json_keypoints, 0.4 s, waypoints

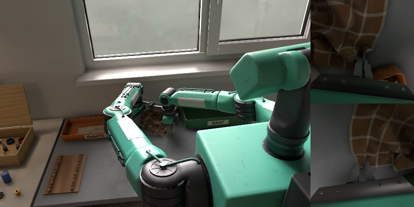R 705 127 14, -1 1 -100, 94 -34 -1, 16. L 812 279 14, 0 0 -100, -79 62 0, 3. Base. Camera -316 307 829, 85 -10 -52, -14 -99 -4
{"right": {"points": [706.0, 125.9, 133.6, 688.3, 132.6, 13.8, 721.9, 120.6, 13.5]}, "left": {"points": [811.4, 279.4, 134.4, 802.4, 286.4, 14.4, 820.6, 272.1, 14.4]}, "base": [0.0, 0.0, 0.000]}

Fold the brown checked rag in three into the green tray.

{"right": {"points": [705.1, 126.9, 131.3, 690.0, 132.3, 11.5, 717.5, 122.5, 11.1]}, "left": {"points": [811.7, 279.5, 134.0, 801.8, 287.2, 14.0, 821.7, 271.6, 14.0]}, "base": [0.0, -0.2, 0.000]}
